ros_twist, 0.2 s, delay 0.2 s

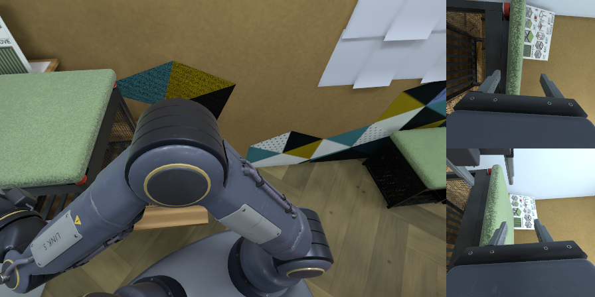R 373 346 518, 83 55 1, -3 2 100, 58. L 382 467 453, 100 -1 -6, 6 -2 100, 86. Base. Camera 38 -25 881, 53 -22 -82, -38 -92 0

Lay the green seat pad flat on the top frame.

right_twist: {linear: {x: -0.004, y: 0.000, z: 0.026}, angular: {x: 0.00, y: 0.00, z: 0.00}}
right_gripper: {position: 0.058}
left_twist: {linear: {x: 0.000, y: 0.000, z: 0.000}, angular: {x: 0.00, y: 0.00, z: 0.00}}
left_gripper: {position: 0.086}
cmd_vel: {linear: {x: 0.000, y: 0.000}, angular: {z: 0.00}}
